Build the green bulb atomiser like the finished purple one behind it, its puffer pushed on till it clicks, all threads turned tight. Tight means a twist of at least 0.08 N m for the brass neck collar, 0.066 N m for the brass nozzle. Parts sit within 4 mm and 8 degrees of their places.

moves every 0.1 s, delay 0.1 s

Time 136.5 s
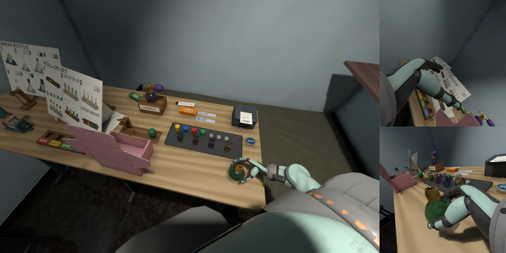C551 R552649316417550475471500596062t513502605i518576605m503577605e608598241 L382565294540514590590511458081t513510603i520411604m505411605e394600181 E476548

R486498504500499500500 B493490496
R485498505 B492490496
R485499505500499500500 B492489495
R484498504 B491489495
R483498505500499500500 B491489495
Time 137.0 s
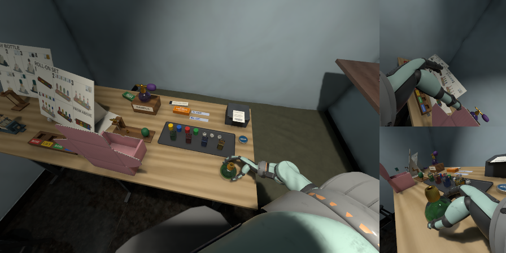C551 R544650318418550473469500595062t513502605i518576605m503577605e606601244 L383565294540514590590511458081t513510603i520411604m505411605e394600181 E476548

R483498505 B491488495
R482498505500499500500 B491487495
R482498505500499500500 B490487495
R482498505500499500500 B490488494
R481498505500499500500 B490487494
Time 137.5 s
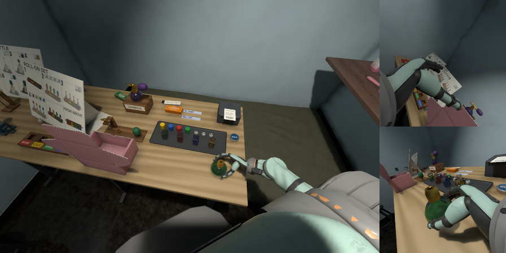C551 R533649321418550472467500595062t513502605i518576605m503577605e604604249 L383565293540514590590511458081t513510603i520411604m505411605e394600181 E476548

R480498505 B490487494
R481498505500499500500 B490487495
R481498505 B490486495
R480499504500499500500 B489486494
R481499504500498500500 B489487494
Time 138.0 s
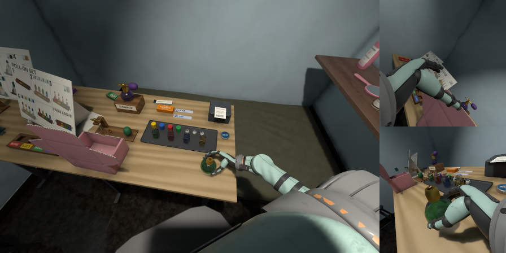C551 R523649324419550470466500594062t513502605i518576605m503577605e602607256 L383566294540514590590511458081t513510603i520411604m505411605e394600181 E476548

R480498504 B490487494
R480497504 B490486494
R480498505500499500500 B489486494
R481498505 B490487494
R481498504500499500500 B490487494
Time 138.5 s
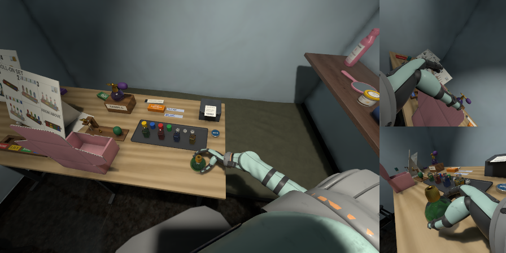C551 R511650327419550468463500593062t513502605i518576605m503577605e598610262 L383566294540514590590511458081t513510603i520411604m505411605e394600181 E476548

R480498504501499500500 B490487495
R481498503501499500500 B490487495
R482498503500499500500 B490487494
R482498503500499500500 B491488494
R483498503500499500500 B491488495
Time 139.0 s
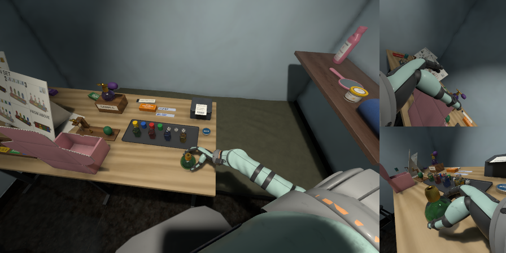C551 R501650329420550467461500592062t513502605i518576605m503577605e592613269 L383566294540514590590511458081t513510603i520411604m505411605e394600181 E476548

R483498503500499500500 B491488495
R484498503500499500500 B491489495
R485498502500499500500 B492490496
R485497502 B492490496
R485498502 B492490496
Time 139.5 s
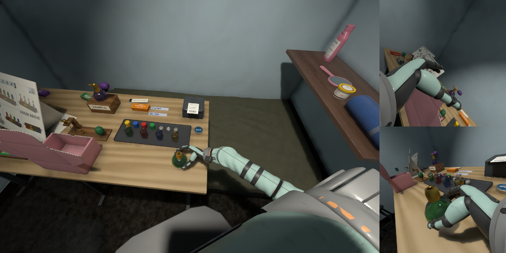C551 R491649330421550465459500591062t513502605i518576605m503577605e586615274 L383565294540514590590511458081t513510603i520411604m505411605e394600181 E476548

R486498502500499500500 B493490496
R488498502 B494491496
R489498503 B494492496
R489498502500499500500 B494493497
R490498501 B495493497
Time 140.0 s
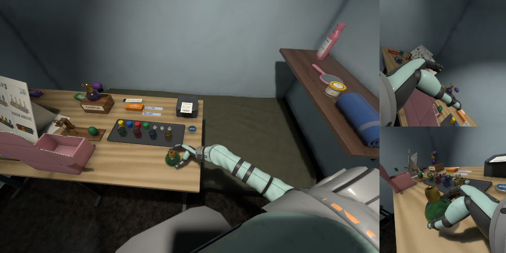C551 R484650332421550464458500591062t513502605i518576605m503577605e581617277 L383566293540514590590511458081t513510603i520411604m505411605e394600181 E476548

R491498500 B495493497
R492498501 B495494498
R494498501 B496495498
R495498500 B497496498
R495498500 B497497498
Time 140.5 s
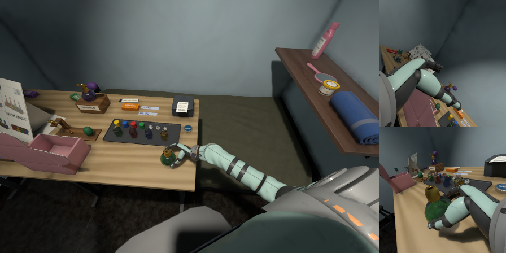C551 R479649332421550463458500591062t513502605i518576605m503577605e577618279 L382565294540514590590511458081t513510603i520411604m505411605e395600181 E476548

R496498500500499500500 B498497499
R497498500 B499498499
B499498499
R499498500
hold
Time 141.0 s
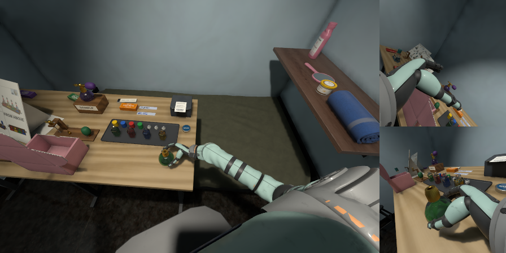C551 R477650333422550463457500590062t513502605i518576605m503577605e576618280 L383566293540514590590511458081t513510603i520411604m505411605e395600181 E476548

hold
hold
R501499499 L510503503498502503500t500495501i500508501m500506500
R501500500 L522509508495505508500t500489501i500514501m500511500
R501500500 L535515513491509512500t500488501i500514501m500512500
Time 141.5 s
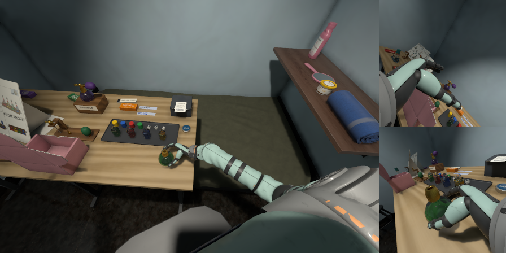C551 R477650333422550463457500590062t513502605i518576605m503577605e576618280 L386567295542517589589513456081t513508604i520416605m505414605e395600181 E476548

R501500500 L545520517488512516500t500487500i500511500m500512500
R501501500499500500500 L550523520487513518500t500489500i500511500m500512500
L552524521487514518500t500488500i500509500m500512500
R501500499 L553524521486514518500t500494500i500502500m500503500
R501500499 L553524520486514519500t501480497i500509499m500509498
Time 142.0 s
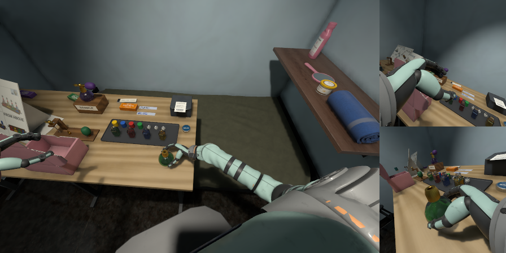C551 R477651333422549462457501590062t513502605i518576605m503577605e576618280 L411581305549550572570526434044t513490605i520434606m505432605e389599191 E476548

R501500500 L553525520486514519500t500498500i500502500m500503500
R501500500 L554525521486514519500t501490498i500508499m500508499
R501500499 L554525521486514519500t499506501i500498500m500499501
R501500499 L553525521486514518500
R501501499499500500500 L551527521486514518500
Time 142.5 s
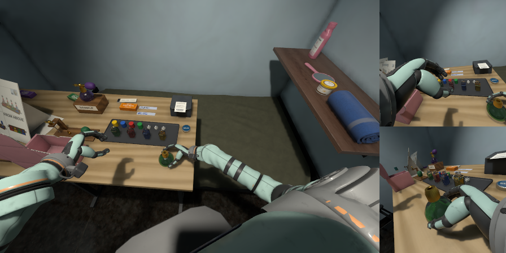C551 R477652333422549462457501590062t513502605i518576605m503577605e576619280 L440597315540581543541526413031t513481604i520439605m505438605e388601221 E476548

L549528521486514518500t500503500i500498500
R501500499 L546530520487513517500
R501500500 L544532520488513517500
R500500499 L542533520488512517500
R500500499t504528497i499481499m500490500 L540533519488512516500
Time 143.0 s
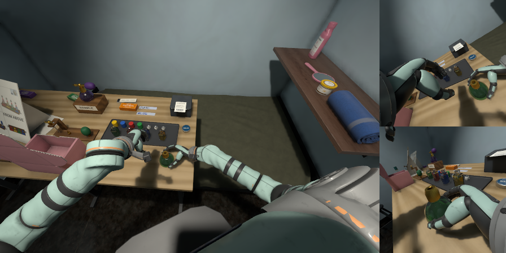C551 R477653333422549462457502590062t513502605i518576605m503577605e575619280 L464615326517598514511512401038t513486604i520436605m505436605e401600251 E476548

R500500499 L533534515490510512500e530492530
R500500499499500501500 L524533511494507508500e523496519
R500500499 L512526505497504505500e513500508
R500500499 L503518500
R500500498500500499500 L500508499
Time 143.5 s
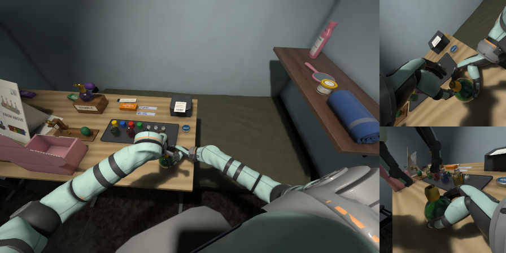C551 R477654333421548461457502590061t515502605i518576605m503577605e574619280 L476632332499600500497500400038t513486604i520436605m505436605e416598264 E476548

Rt500528497m501491500
R500500499
hold
hold
L499499499
L499502499t500499500i500501500m500501500
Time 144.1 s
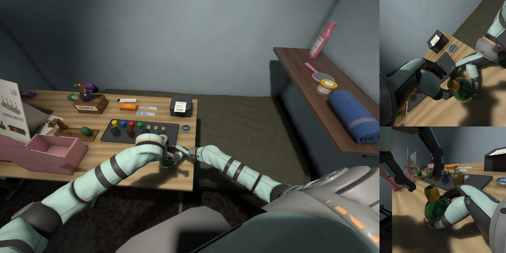C551 R477654333421548461457502590062t514502605i518576605m503577606e574619280 L476634332500600500497500400038t513486604i520436605m505436605e416598264 E476548

L499507499t500494500i500502500m500503500
L500511499t500498500m500502500
L500513499t500497500m500502500
L499512500t501490498i500505499m500505498
L499509499501499499500t500499500i500501500m500501500
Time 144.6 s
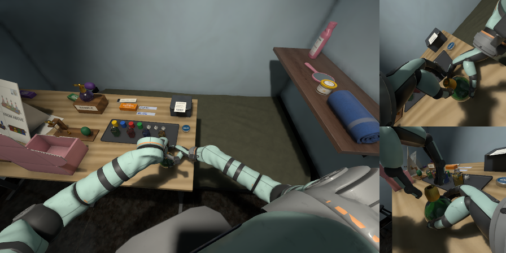C551 R477654333421548461457502590062t514502605i518576605m503577606e575619280 L476639332500600500497500400033t513483604i520437605m505438605e416600263 E476548

L499505499t500493499i500504500m500504499
Rt499528497 L499502499500500500500t500504501i500499501m500499501
hold
Lt500505501i500499500
Lt500502500
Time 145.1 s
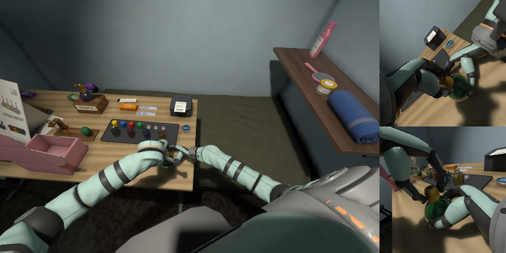C551 R477654333421548461457502590062t513502605i518576605m503577606e575619280 L476642332500600500498500400028t513480604i520440606m505440605e416601262 E476548

hold
L500498499
L500497499
hold
L500498499
hold
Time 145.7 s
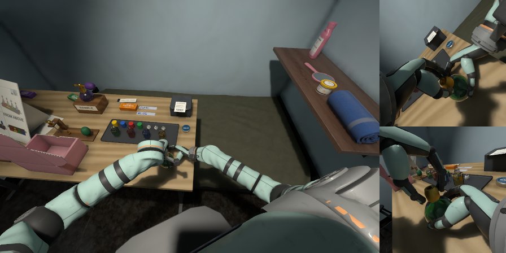C551 R477654333421548461457502590062t513502605i518576605m504577606e575619280 L476642332500600500498500400030t513482604i520440605m505440605e417601262 E476548

hold
L500499499t500497500i500502500m500503500
L500500498500501500500t500495500i500504500m500505500
L500500499500502500500i500504500m500505500
L500499499t500496500i500504500m500505500
L500499499500501500500t500501500i500505500m500499500
L500499499500501500500t500496499i500502499m500502499
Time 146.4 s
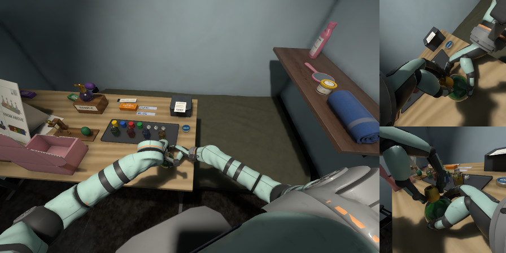C551 R477654333421548461457502590062t513502605i518576605m504577606e575619280 L476642332500600500496500400023t513479605i520443605m505444606e416601262 E476548

L500499499500501500500t501489497i499504498m500506497
L500499499500504500500t501486496i499505498m500507497
L500499499500520500500
L500498499500538500500t501488497i499506499
L499499499499547499500t501487497m499507498
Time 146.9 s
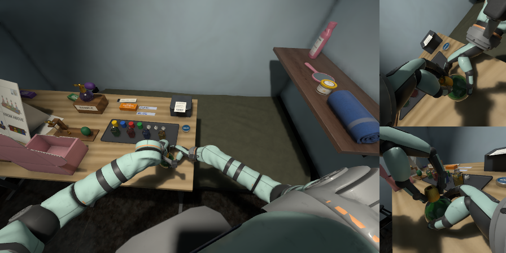C551 R477654333421548461457502590062t513502605i518576605m504577606e574619280 L476642332500600500482500402020t513477604i520444605m506445605e413598263 E476548

L499499499499549499500t501486496i499507498m499508497
L499498499500550499500t501484495i499508498m500509497
L499498500500550499500t501484495i499509498
L499498500500550499500
L500498500500551499500
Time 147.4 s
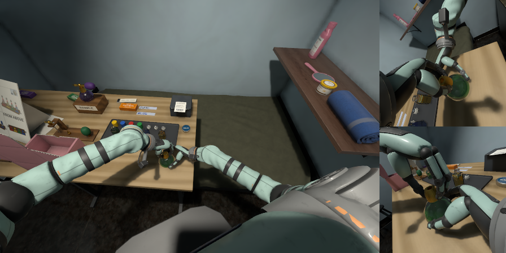C551 R477654333421548461457502590062t513502605i518576605m504577606e575619280 L476642332499600500411499455020t513476604i520444605m505444605e406583271 E476548

L500498500499551499500
L501498499499547500500
Rt502528497 L501498499500529500500
L501498498500511500500
L500498498
